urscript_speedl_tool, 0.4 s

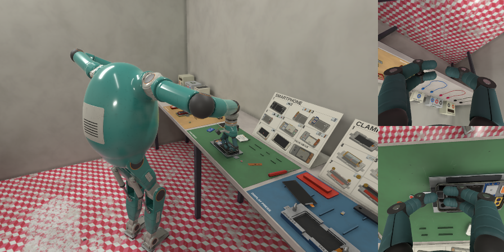R 202 589 978, 1 100 0, -40 0 92, 9, tips 0 -15 130, 12 12 130, -12 12 130. L -432 510 1676, 30 92 25, -83 12 55, 14, tips 0 16 129, 12 -15 131, -12 -15 131. Base. Camera 626, -1 42 91, 100 2 0

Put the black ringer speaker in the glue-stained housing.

speedl(in_tool([-0.001, 0.003, 0.005, 0.05, 0.01, 0.00]), a=5) # right
rq_move(255) # right
set_thumb([0.000, 0.000, 0.000]) # right
set_index([0.000, 0.000, 0.000]) # right
set_middle([0.000, 0.000, 0.000]) # right
speedl(in_tool([0.000, 0.000, 0.000, 0.00, 0.00, 0.00]), a=5) # left
rq_move(226) # left
set_thumb([0.000, 0.000, 0.000]) # left
set_index([0.000, 0.000, 0.000]) # left
set_middle([0.000, 0.000, 0.000]) # left
set_base([0.000, 0.000, 0.000])
